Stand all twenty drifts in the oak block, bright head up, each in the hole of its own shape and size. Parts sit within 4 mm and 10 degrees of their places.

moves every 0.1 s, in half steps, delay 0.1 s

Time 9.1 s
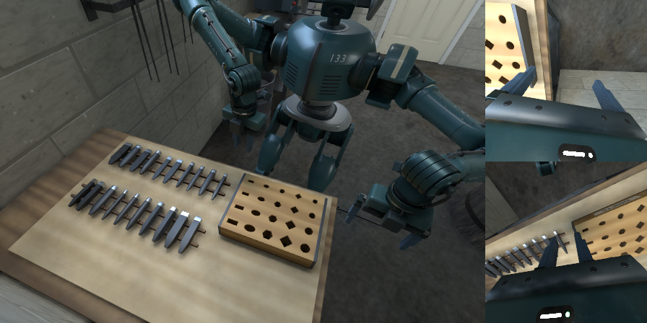C547 R505628383500600500584500446032e469543443 L579631316500600499584500446110e646595345

R500536500e501538502 L500536500e500538500
R500530500e501538504 L500530500e499538498
R500520500e501528504 L500520500e499528498
R500510500 L500510500e500514500
hold
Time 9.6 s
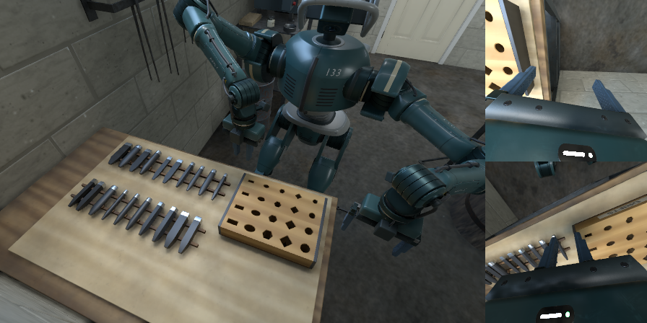C547 R505635383500600500584500446032e469553444 L579638316500600499584500446110e646605345

hold
hold
hold
L503500501
L508500502
L518500502
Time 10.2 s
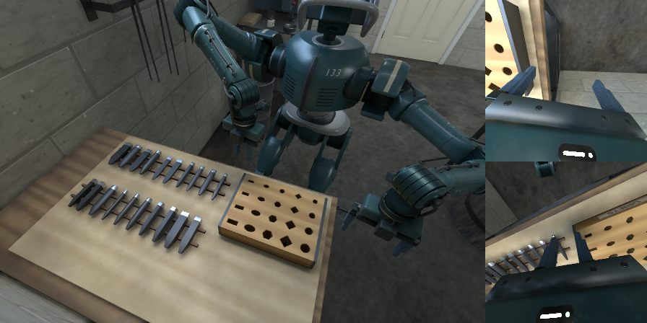C547 R505636383500600500584500446032e469553444 L580638316500600499584500446110e646605345

L527500504
L533500506
L538500506
L543502507
L546502507
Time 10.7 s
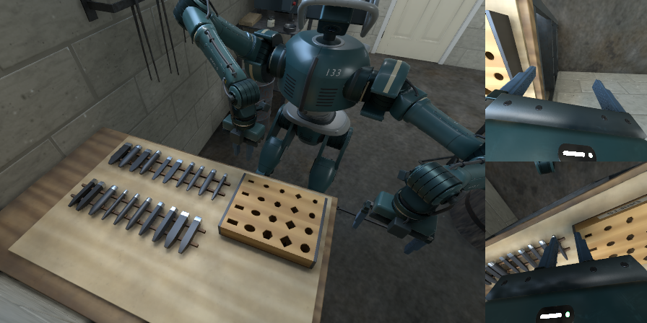C547 R505636383500600500584500446032e469553444 L588638318499600499584500446110e653605348

L549500508
L549500508
L548500506
L548500506
L543500507
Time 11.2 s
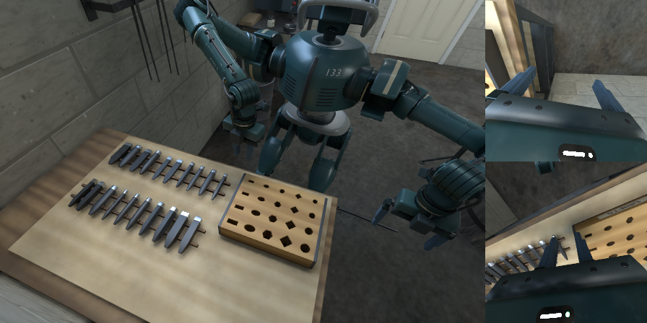C547 R505636383500600500584500446032e469553444 L601639320499600499584500446110e664603355

L541500506
L535500505
L528500505
L519500504
L513500501
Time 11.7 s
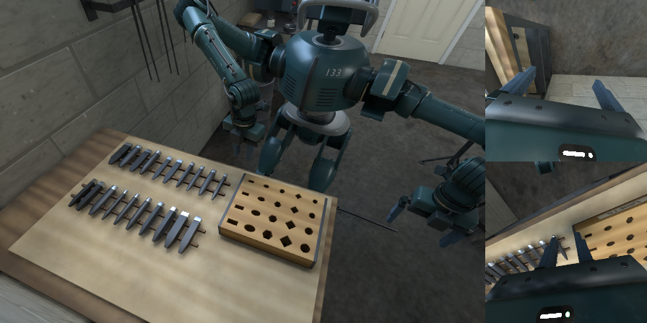C547 R505636383500600500584500446032e469553444 L611639321499600499584500446110e672601361

hold
L503500501
hold
L500500500
hold
R501500497
R499500496497498499500
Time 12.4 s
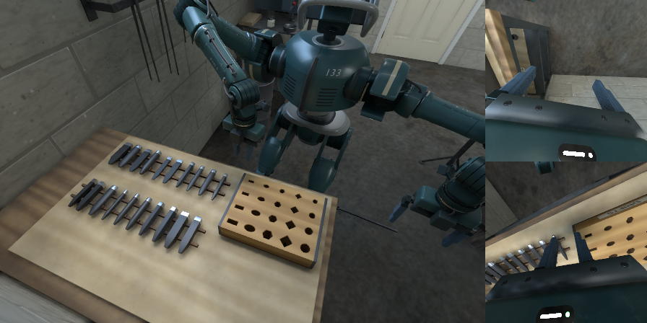C547 R505636383500600500584500446032e469553444 L612639321499600500584500446110e673601363

R498502489493496500500
R496504483490494500500e491510501
R496504476488492501500e486516500
R494502470484490501500e484518501
R494500466479488502500e483518504
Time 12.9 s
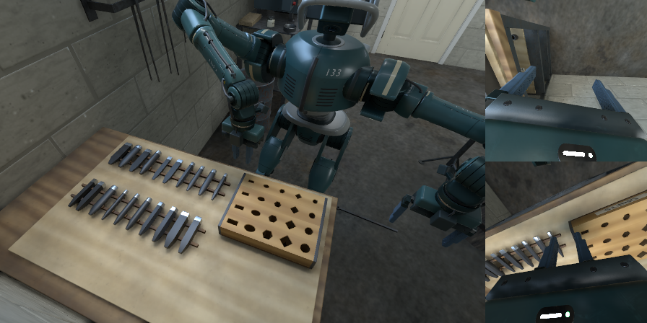C547 R505636380501600494586496450032e467555444 L612638321499600500584500446110e673601363

R495500460477486501500e482522505
R493498454474484501500e480524506
R492494450470484501500e478526507
R491488448467482501500e475530510
R491484444465480502500e473534511
